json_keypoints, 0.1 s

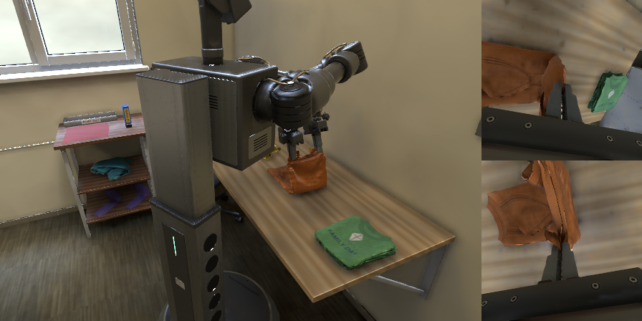R 368 -117 173, 16 -8 -98, -45 -89 0, 4. L 493 -175 171, -19 -38 -90, -41 -81 43, 4. Base. Camera -634 -641 723, 70 55 -45, 62 -79 -1
{"right": {"points": [349.2, -107.3, 291.0, 373.7, -106.3, 172.9, 362.6, -127.9, 173.0]}, "left": {"points": [515.6, -129.0, 279.7, 487.7, -184.5, 176.3, 497.5, -165.3, 166.1]}, "base": [0.0, 0.0, 0.000]}

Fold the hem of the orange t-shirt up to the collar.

{"right": {"points": [346.7, -113.4, 290.9, 371.4, -112.3, 172.8, 359.4, -134.8, 172.8]}, "left": {"points": [513.4, -138.2, 279.5, 485.4, -191.7, 175.3, 493.9, -175.7, 166.7]}, "base": [0.0, 0.0, 0.010]}
